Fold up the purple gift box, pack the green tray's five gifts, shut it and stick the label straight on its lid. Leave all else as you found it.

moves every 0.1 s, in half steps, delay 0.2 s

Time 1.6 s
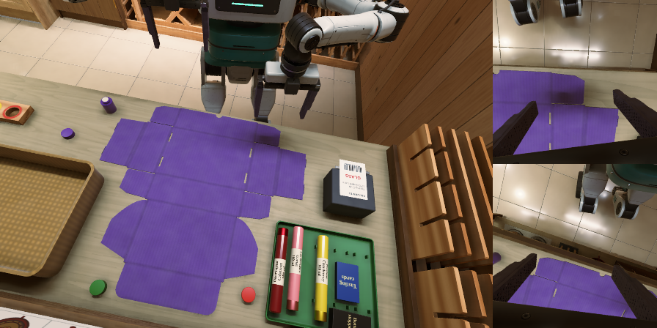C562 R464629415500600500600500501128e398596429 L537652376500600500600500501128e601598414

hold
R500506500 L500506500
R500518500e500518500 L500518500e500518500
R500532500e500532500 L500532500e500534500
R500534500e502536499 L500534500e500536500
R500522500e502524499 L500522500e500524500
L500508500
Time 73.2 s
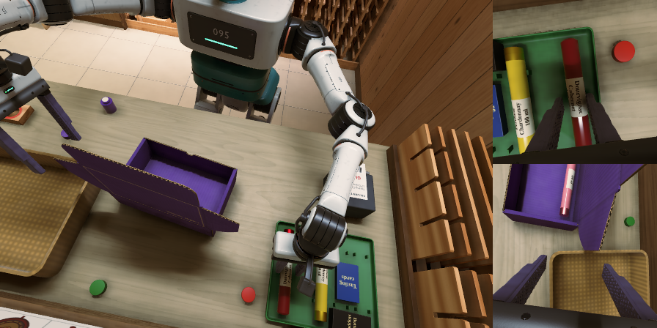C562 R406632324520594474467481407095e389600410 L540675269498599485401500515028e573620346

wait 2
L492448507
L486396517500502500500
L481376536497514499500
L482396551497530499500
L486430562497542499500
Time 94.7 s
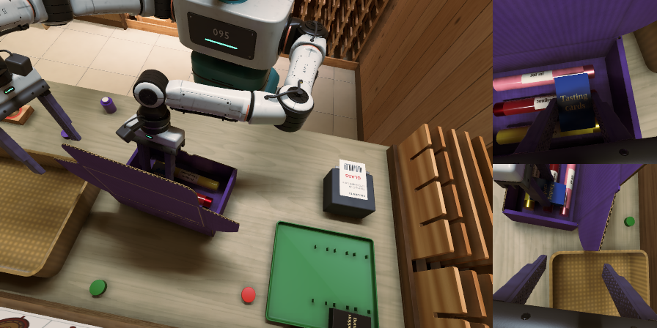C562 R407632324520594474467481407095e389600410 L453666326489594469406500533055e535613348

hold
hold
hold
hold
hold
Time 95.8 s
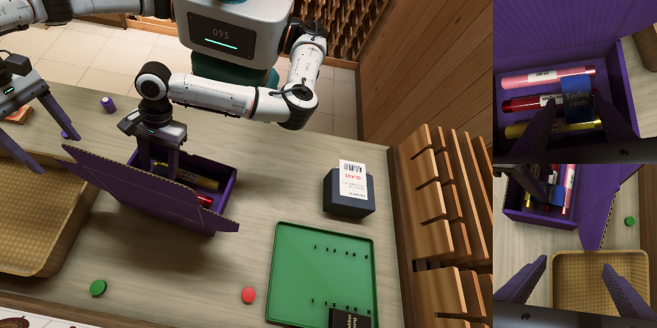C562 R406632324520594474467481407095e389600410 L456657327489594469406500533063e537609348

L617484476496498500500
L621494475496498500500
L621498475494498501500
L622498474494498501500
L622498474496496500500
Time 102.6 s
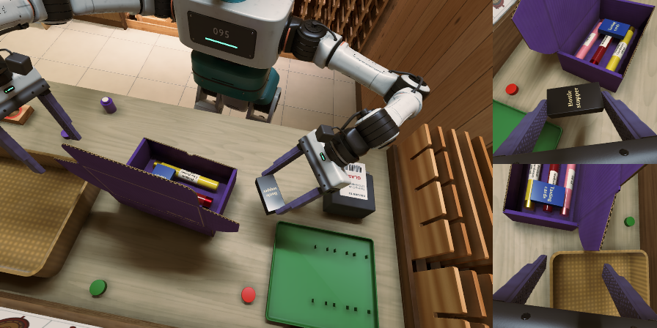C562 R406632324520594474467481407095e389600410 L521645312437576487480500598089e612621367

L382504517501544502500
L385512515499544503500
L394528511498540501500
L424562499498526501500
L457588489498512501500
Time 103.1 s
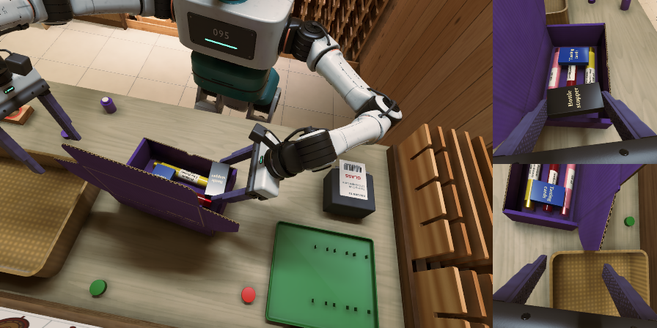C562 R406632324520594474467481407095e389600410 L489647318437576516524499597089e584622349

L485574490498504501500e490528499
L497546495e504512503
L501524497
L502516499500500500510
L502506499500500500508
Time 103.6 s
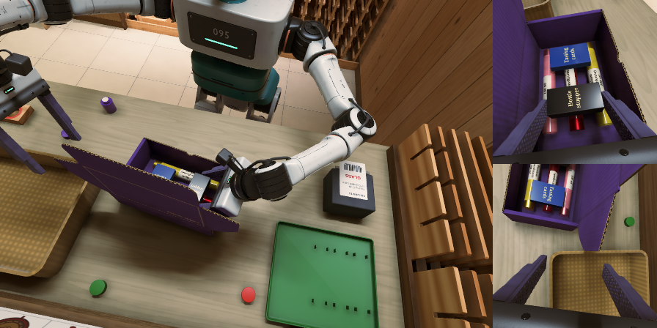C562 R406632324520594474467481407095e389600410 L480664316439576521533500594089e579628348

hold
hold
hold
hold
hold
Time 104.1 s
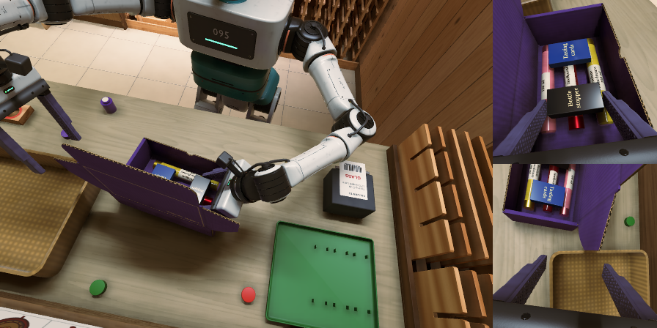C562 R406632324520594474467481407095e389600410 L481665316439576521533500594097e579629348

hold
L516460512
L532422521502496499497
L541418521505480497500
L543436511511464496500
L539454501513456495500
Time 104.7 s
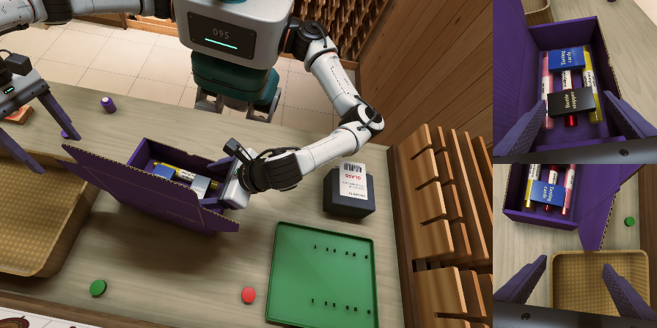C562 R406632324520594474467481407095e389600410 L486653319438577518526499596094e586624350

L534470495515452494500
L532482492515450494500
L531486490515450494500
L531488490515452494500
L530490488515452494500
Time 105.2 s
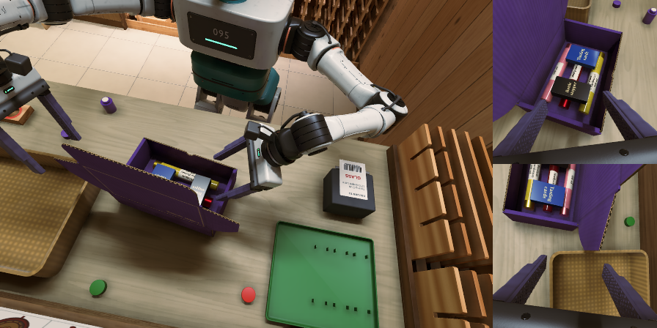C562 R407632324520594474467481407095e389600410 L496644318439579499481486597094e597619356

L530494488514450492500
L533494489514450492500
L533492489515450494500
L533490486515450494500
L537490484515450494500e503476505
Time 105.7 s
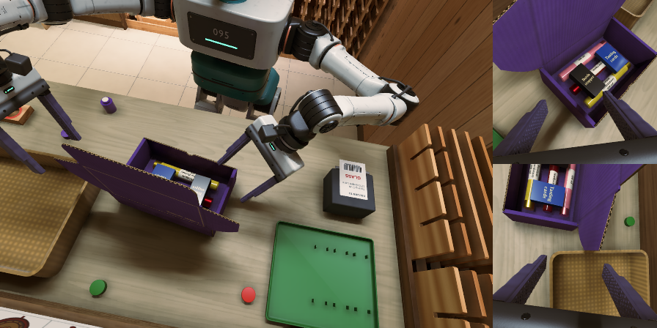C562 R406632324520594474467481407095e389600410 L505642315448584483438476575094e601615359

L540488482517452493500
L547484474519454494500
L550482463519462497500
L543480454511492499500
L532480450500524500500
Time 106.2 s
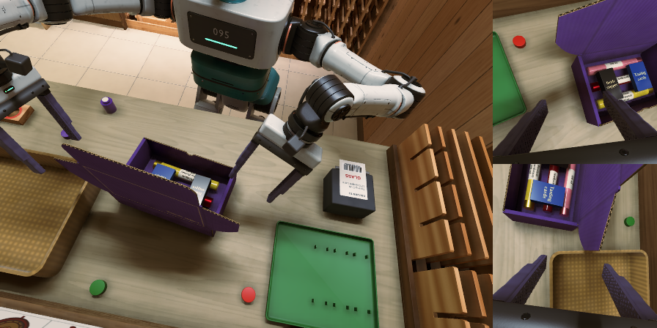C562 R406632324520594474467481407095e389600410 L517638308461589478412471537094e601609359

L515486457491544500500
L502492467485548497500
L497494474482548496500
L495494478480548497500
L493494479478550498500
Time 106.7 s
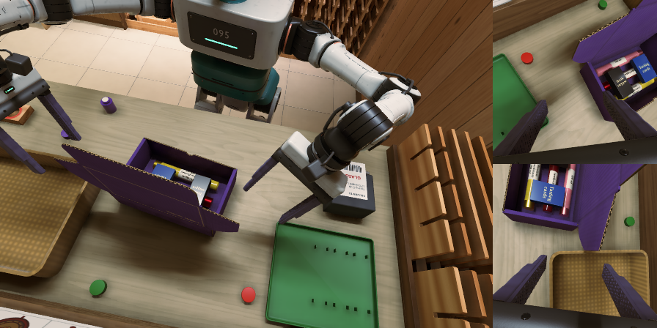C562 R406632324520594474467481407095e389600410 L521634298456589486430476567094e596609356

L492496482478548498500
L492498482480548497500
L492498482480548497500
L490496482480548497500
L491496484480548497500
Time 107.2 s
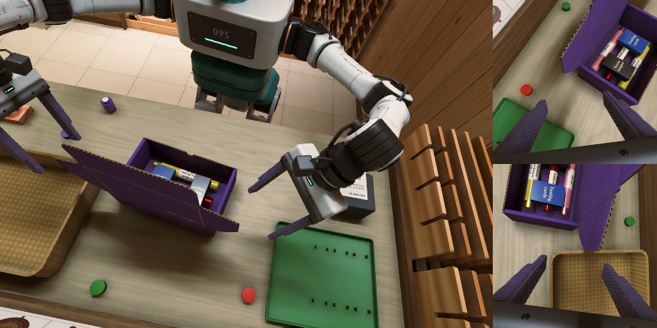C562 R406632324520594474467481407095e389600410 L519633292452587491469492595094e590609353

L491496484478548498500
L493498483478548498500
L493498483480548497500
L493496483480546497500
L493498488485534497500
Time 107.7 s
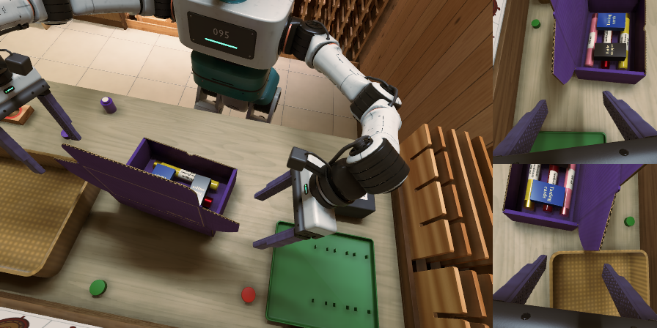C562 R407632324520594474467481407095e389600410 L516633288451587497514511598094e581608349

L496500493490520499500
L500500496495510498500
hold
hold
hold
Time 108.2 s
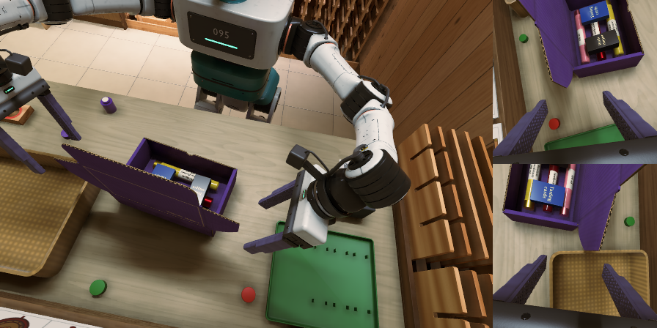C562 R406632324520594474467481407095e389600410 L516632286452588499533519593094e576606348

R519500494 L482500508
R537500489500498500500 L463500516
R544500485 L455500518
R541500487 L457500517
R531500490 L468500513
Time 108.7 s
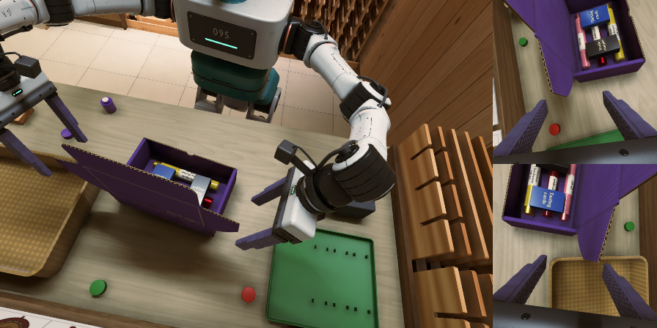C562 R413632322520594474468481407095e392599408 L509632289452588499533519593094e575606348

R519500494 L480500509
R510500497
hold
L500500500
R500500500500500500460 L500500500500498500460
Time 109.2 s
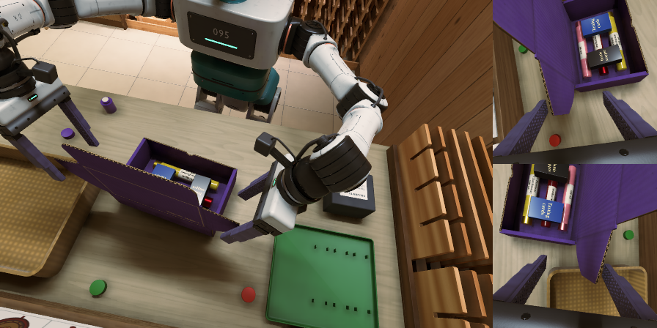C562 R418632320520594474468481407095e394599406 L504632291452588499533519593094e574607348

R500500500500500500460 L500500500500498500460
R500500500500500500460 L500500500500500500460
hold
L500500500500500500460
R500500500500500500460 L500500500500500500460
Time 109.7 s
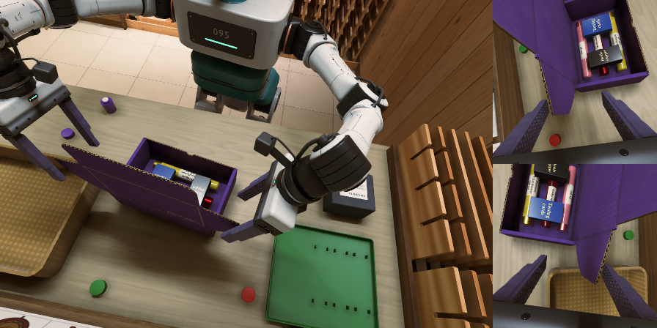C562 R418632320520594474468481407078e394599406 L504632291452588499532519593069e574607348

R500500500500500500460 L500500500500500500460
R500500500500500500460 L500500500500500500460
R500500500500500500460 L500500500500500500460
R500500500500500500477 L500500500500500500478
hold
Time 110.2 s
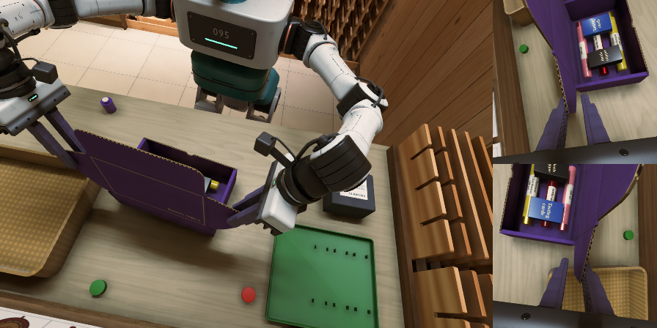C562 R418632320520594474468481407003e394599406 L504632291452588499532519593014e574607348

hold
hold
hold
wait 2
R505502509498520496500 L503502510500478504500
R510504518496542493500 L504504520502458508500e575516520
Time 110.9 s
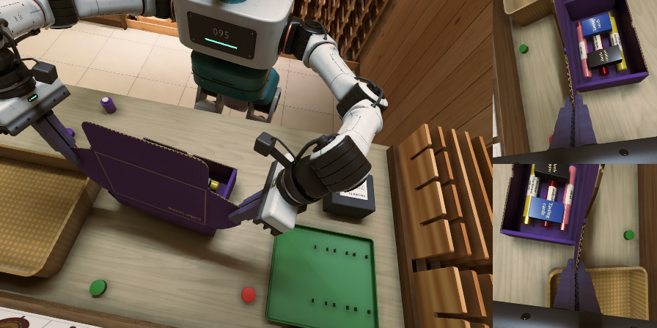C562 R418632320520595474468482407002e394599406 L504632291452588499532519593002e574607348

R513504520495550491500 L503506526503450510500
R515504519497550490500 L500506525503450510500
R517504518497550490500e477494529 L497504524505452509500
R518504515497550490500 L496504525505452509500
R519502514499550489500 L493504524505450509500
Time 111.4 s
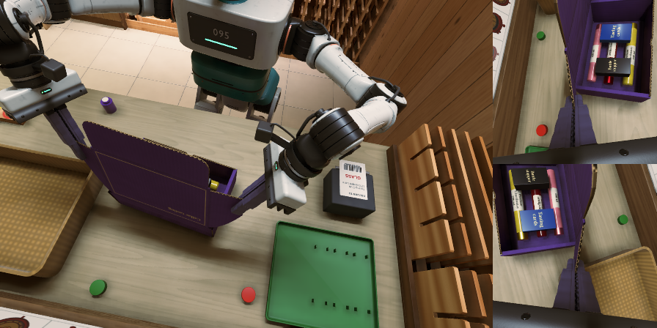C562 R420633325514592464434482427002e385600415 L505633296449584480492518598002e592611353

R521502513499550489500 L492504523505450509500
R522502511497550490500 L489504522505452509500
R523502508497550490500 L487502521505452509500
R523502505499550489500 L486502519505452509500
R525500504497550490500 L483502519505452509500
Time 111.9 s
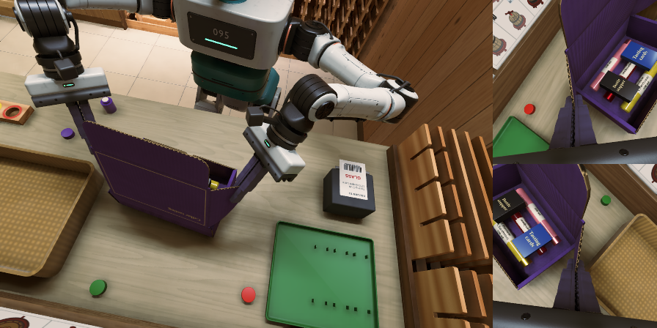C562 R426635329504590457406488467002e384598417 L503634302456580460446512583002e596610356

R524500503498550492500 L482502517503452510500
R525500500497548490500 L479502516503450510500
R524500498497548490500 L478502514505450509500
R523500496498548492500 L479500512505454509500
R519500497499536494500 L484500509503466505500
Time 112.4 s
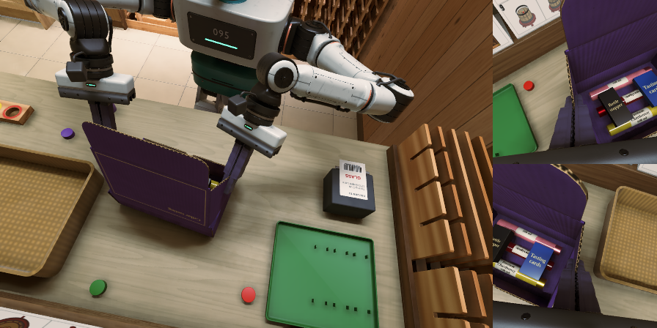C562 R433635329491589455401496514002e390594412 L498635307472579445413504549002e586605352

R511502499496522497500 L490502508498478505500
R507508508488510502500e494494510 L500510512488490507500
R507516517477504508500 L505518518477498508500e526510506
R506520519474500510500 L506522519473500508500
R506522519474500510500 L506524519473500508500
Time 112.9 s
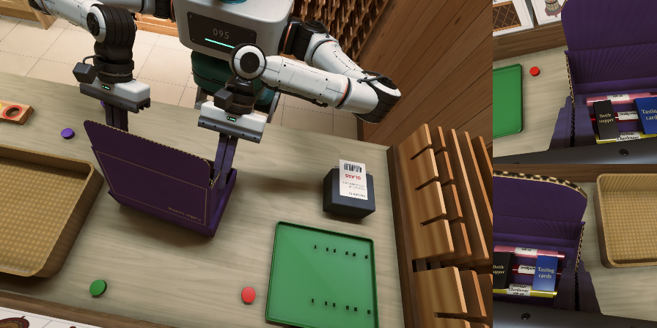C562 R436636330482585451407502537002e392592411 L495636310481574435404499527002e582605351

R505526518474500510500 L507528517473500508500
R505526518474500510500 L507526517473500508500
R504526516475500509500 L506526515475500509500
R505524513475502509500 L505526513477500508500
R504514507485502506500 L502516508485500506500
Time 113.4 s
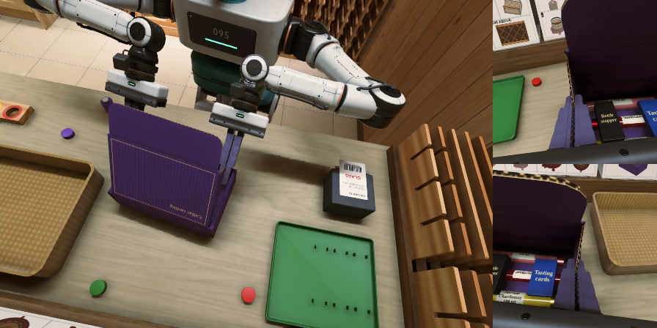C562 R438643334475566430407503536002e387596414 L497643314474551418404497528002e587612351

R502504504
R500500500502500499500
R500500500
hold
R500500500502500499523
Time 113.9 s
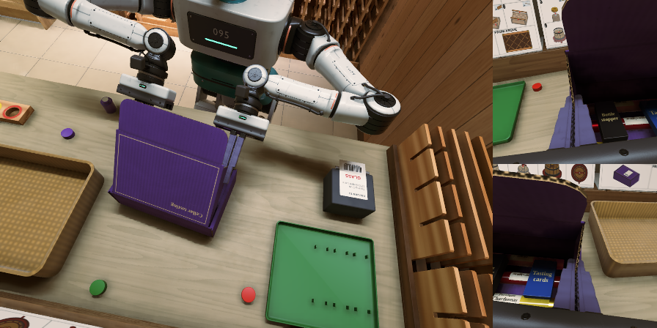C562 R439646336472558424407503536002e387597413 L497645316473542413404497529002e587615351

hold
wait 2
R500500500500500500500
hold
R501500506504500498500
R507500533520500491500
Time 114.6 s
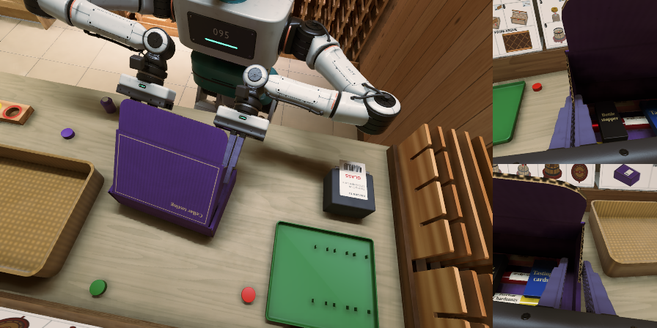C562 R439645336472559424407503536025e387597413 L497645316472542413404497529002e587615351

R505496559536498482500
R474482565530492476500e449500574
R443466554518486474540e425518612
R439448529509474484500e437520610
R445432508507464496500
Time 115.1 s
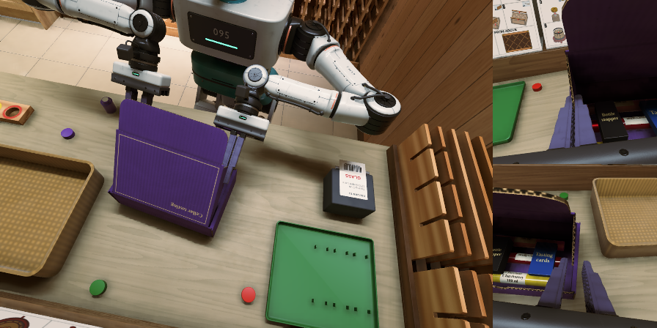C562 R436643347485576436406510533027e377598428 L496645317470542414405497531002e588615351

R454422491504458507500
R460418485501458511500
R481420483501454511500
R493434479502452512500
R496434477502450512500
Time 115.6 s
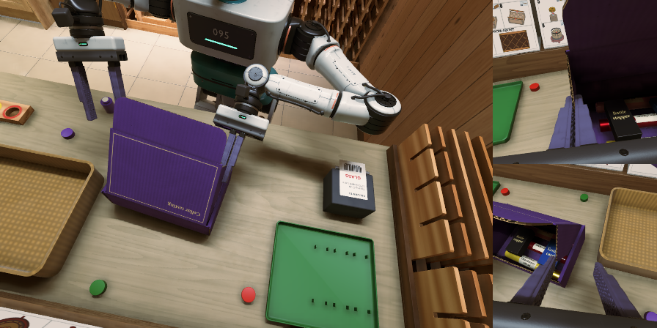C562 R427625347511580441401510494065e373599438 L497645316472542413404497529003e587615351

R496434477503450514500
R504442475505452518500
R518454474504454520500
R536472471503458530500
R548488467502464537500
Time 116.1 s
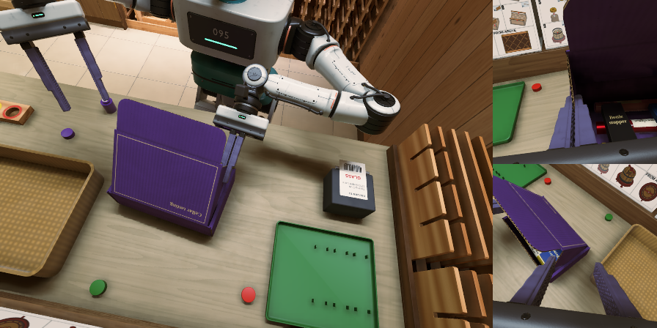C562 R427608341525585453413498450065e381592425 L497645316472542413404498529002e587615351

R558496464503468542500
R560500464503468542500
R561500466503468542500
R561500466502470540500
R569500464502470540500
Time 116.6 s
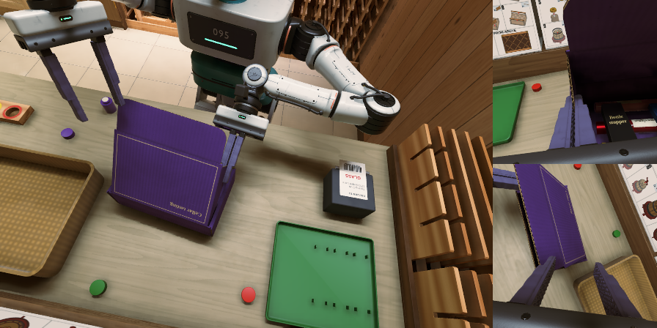C562 R441605332508593463441475423065e403581409 L497645316472542414404498530002e587615351

R578504468502472537500
R593516486502482524500
R595528502499494510500
R563534515495498503500
R531538527494498501500e474500507
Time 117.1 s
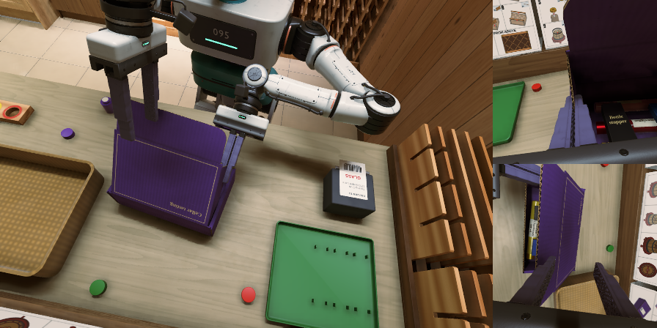C562 R463607326488593465470463412065e428577400 L497645316472542414405498530002e587615351

R512548525495500498500
R507554517496500500500
R503558505496500500500
R501558497497500499500
R499544494499500498500
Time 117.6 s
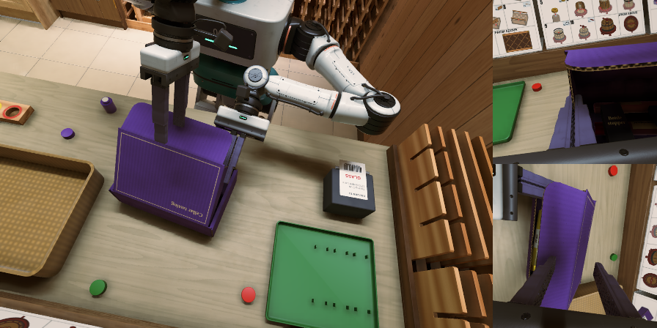C562 R469618331485590459471457415065e421579401 L497646316472541413404496529002e588616351

R499530494 L500500500504498498523
R500518496
hold
L500500500501500497500
hold
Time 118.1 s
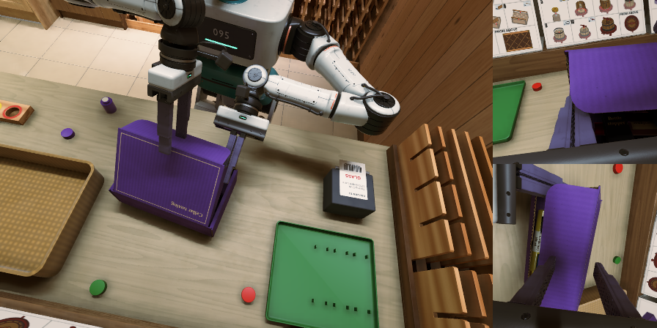C562 R469625329486590458471456415065e419581400 L497646316472542413404496528002e587616351

L499502498502500499500
L501500502504500500500
L509500520516500496500e505480504
L517502539529500491500e510470506
L524506539536504494500e528478517
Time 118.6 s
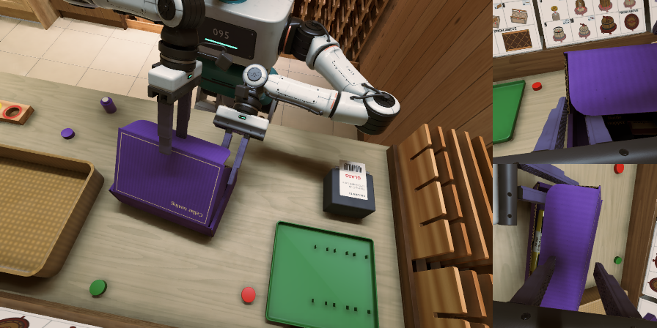C562 R469626330486590459471456415065e419581400 L497646316473543414404497529025e587615351

L529512527538506499500
L533518507536506507500
L533522489530508513500
L526530486520506512500
L518536490514504508500
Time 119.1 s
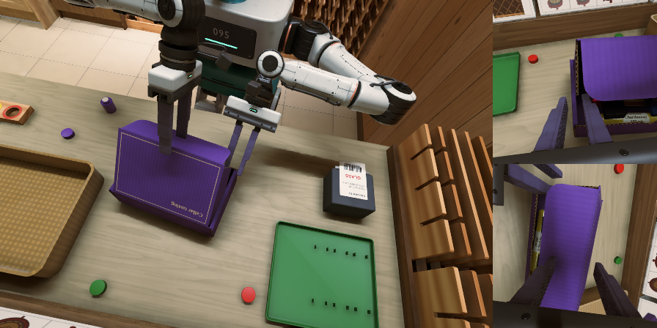C562 R469626330486590459471456415065e419581400 L505648323469569434406487531025e602613359

L507530496
L501518497503500501500
L499514498
L500512500
L500512500
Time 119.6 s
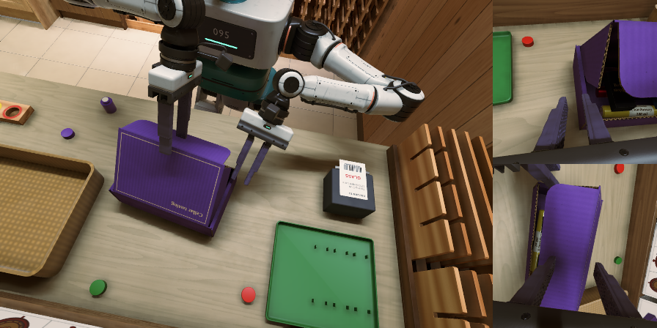C562 R469626330486590459471456415065e419581400 L508655321464573441407479532025e607617363

hold
hold
R499518498497500499500
R499534503496500500500
R499540503
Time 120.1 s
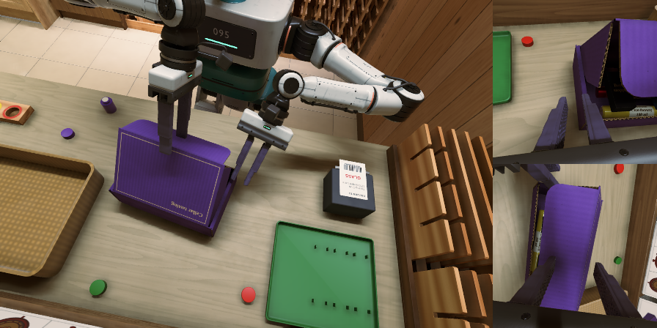C562 R469627330486590458471456415065e418581400 L508655322463572441408479532025e607617363

R498540501498502501500
R499540498
R499540498
R498542496
R497542495503500496500
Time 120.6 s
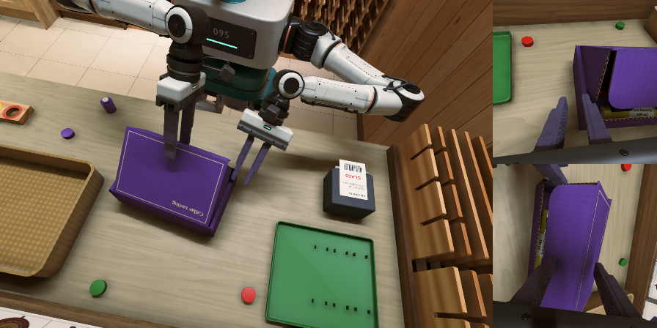C562 R470636331485589457472454416065e416585399 L508655322463572441408479532025e607617363

R496542493509500495500
R497540495510500497500
R497536499500500500500
R499532503486500503500
R499528507481502506500
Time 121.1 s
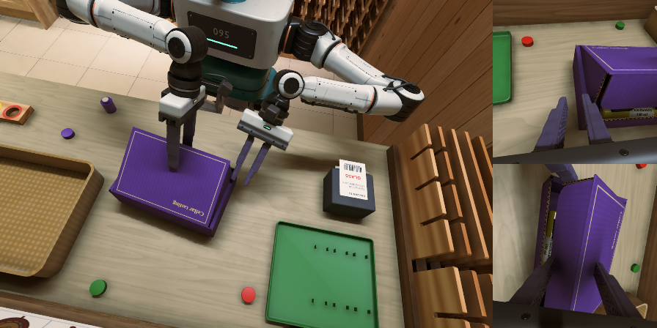C562 R470646331486591460471458414067e415589397 L508655322463572441408479532025e607617363

R500522509482502505500
R504510520500500500500
R509502534518500495500
R511508533519500494500
R510520526514498497500 L502510499
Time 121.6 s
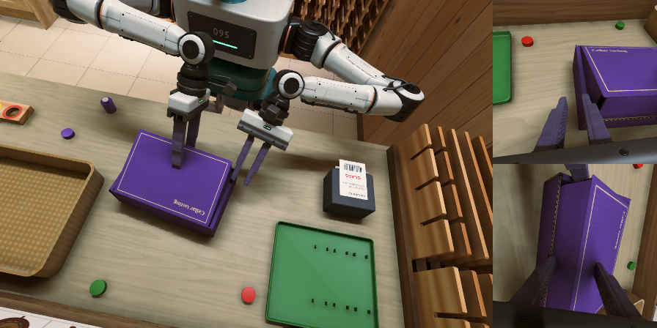C562 R471649336484588454471452417066e413589398 L508655322463572441408479532025e607617363

R505526518 L504500498
R503528510504500498500 L506486499
R503528505 L511476496
R502528504 L517476493
R501528502 L520478491500500500500
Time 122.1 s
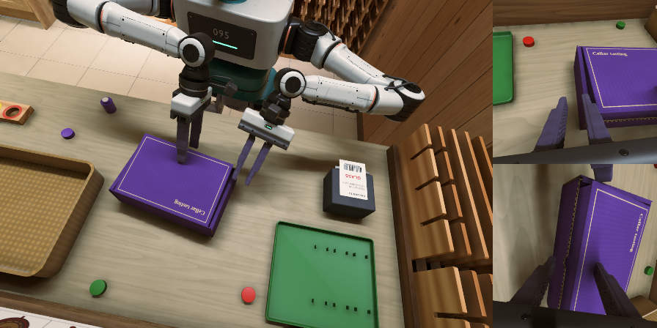C562 R473655340486590459471457415066e413591397 L509652321464573442407479532025e608616363

R501526502 L521480493
R501520502 L521480493
R500514500 L521482493
L513490495
hold
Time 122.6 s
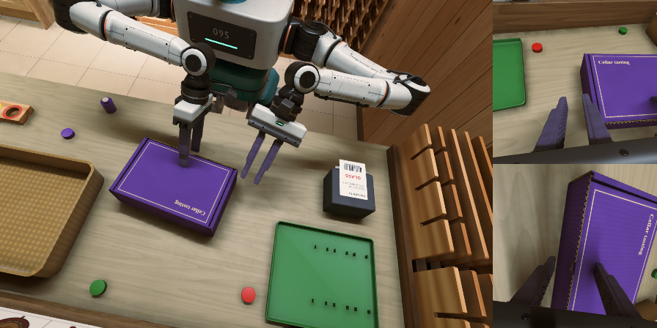C562 R473660341486590459471457415065e413593396 L514647319464573442407479532025e611616367

hold
hold
R497474499 L543500499492514490517
R490448499502502495460 L584500499485530481500
R474444494501504486460 L601500501483534477500
R453460489501508477460 L597502501484534475500
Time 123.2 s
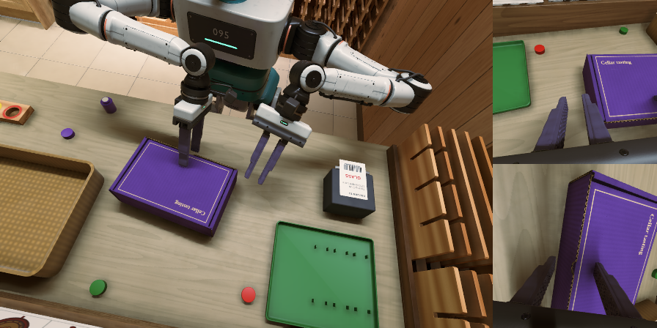C562 R473659341486591460471457414065e413593396 L519647319464573442408483536025e615616371

R441478484500510470460 L594502501483534473500
R441484484499508469460 L598500503482536476500
R441488484500508470476 L597500510481536474500e533518601
R438488484500510470500e436528549 L595502519481536474500e520524594
R438488484499510469500 L590502526482538471500
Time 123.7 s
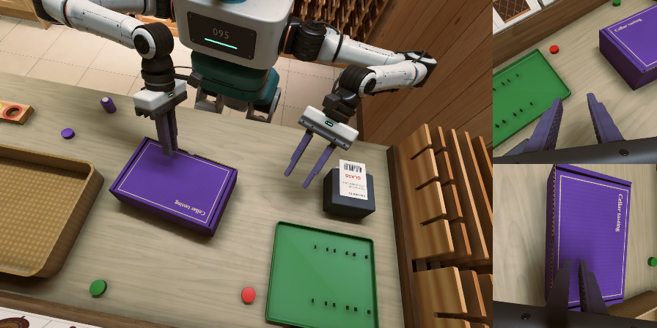C562 R459648337506591460455467417000e392598408 L549646319460571442427513567042e633622405

R439486485499510469500 L586500535480538472500
R439488485500510470500 L580502545482538471500
R438486484500510470500 L574502551482538471500
R438486484499508469500 L567502559482538471500e489536575
R438486484499508469500 L564502565481538474500e482542571
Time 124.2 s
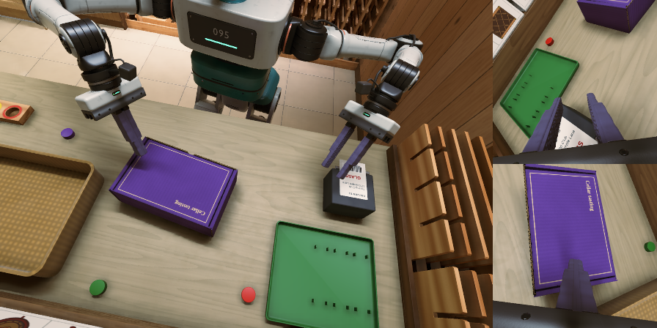C562 R442645333529586458440482422000e379607421 L572647329458571443461542582042e634628430

R438486484499510469500 L562506566483538473500e480540571
R444486485498510471500 L560514563483538473500e477536558
R466492492499506482500 L547532540485532476500e479532541
R489498497 L536550515489526481500e486526524
R499500498 L519548494495514487500
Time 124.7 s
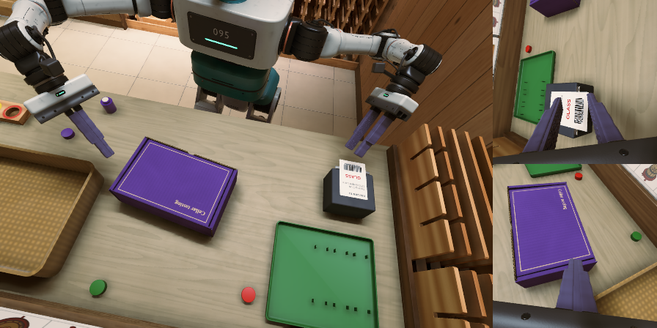C562 R426641329548574453431499428000e373614429 L589649346456571445502562579042e628640448

L504536486
L497518490
L498506496500500500500
hold
hold
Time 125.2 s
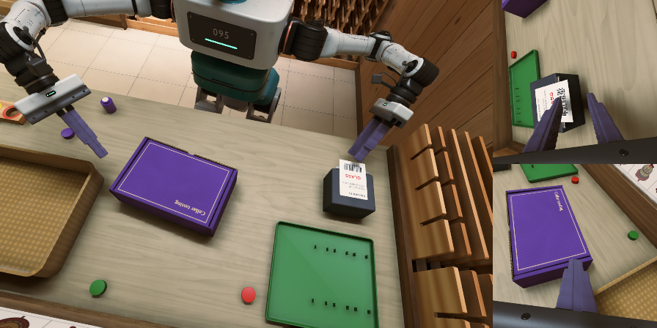C562 R426641329548574453431500428000e373614429 L592658345456572446513564576042e627641449

hold
L496506484
L491510466
L488508458
L492498461
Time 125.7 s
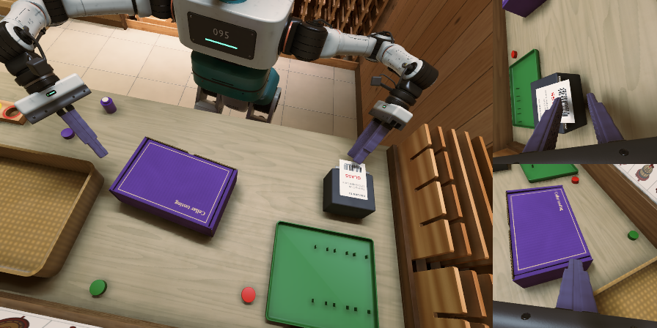C562 R426641329548574453431500428000e373614429 L591659341456572446513564575042e629640446

L495480475e510494469
L500466491
L500474500
hold
hold
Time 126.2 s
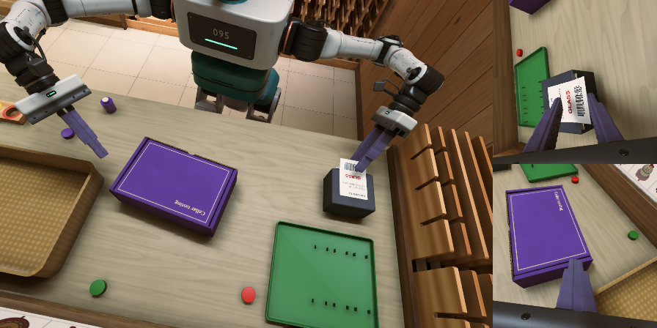C562 R426641329548574453431500428000e373614429 L590654336456572446513564575042e631638439

L500500500500500500460
L500498500500500500460
L500500500500500500460
hold
L500500500500500500472
hold
